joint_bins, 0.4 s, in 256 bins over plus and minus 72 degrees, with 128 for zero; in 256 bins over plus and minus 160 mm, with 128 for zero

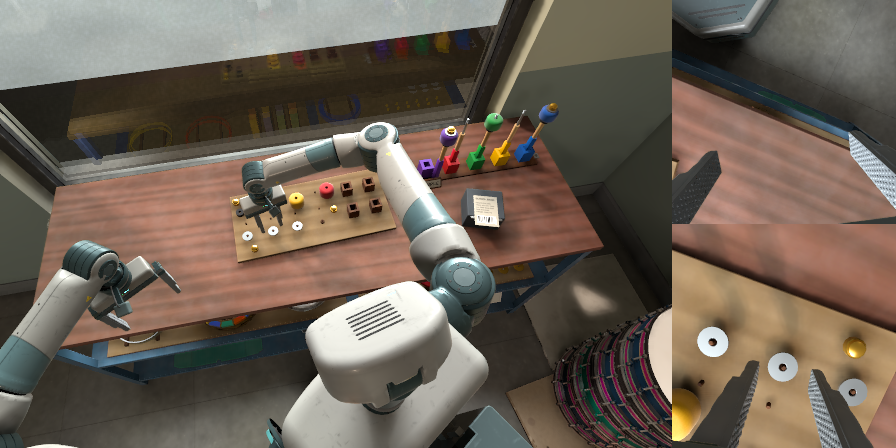R joints 80 30 -99 86 -98 76 -105, 654 -162 67, -1 0 -100, 29 96 0, 50. L joints 91 46 -86 110 -88 94 -115, 570 235 253, 0 0 -100, 0 100 0, 128. Torso joints 747. Base. Camera 42 91 1176, 37 -32 -87, -67 -74 -1

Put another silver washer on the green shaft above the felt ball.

125 127 127 126 125 125 128 99 128 128 128 128 128 128 128 255 128 128 128 128
